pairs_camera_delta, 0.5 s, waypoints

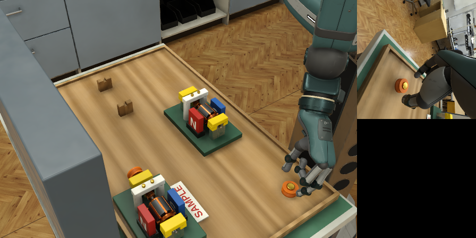R 228 117 762, -41 72 56, 22 67 -71, 29, tips 15 16 124, 15 77 125, 6 43 75. Base. Camera 665, -1 -73 -69

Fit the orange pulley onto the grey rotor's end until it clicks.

position x=+0 y=+18 z=+18 grip=-1 thumb thumb_x=+0 thumb_y=+0 thumb_z=+0 index index_x=+0 index_y=-1 index_z=+0 middle middle_x=+0 middle_y=+0 middle_z=+0 | base forward=+0 left=+0 turn_left=+0.0
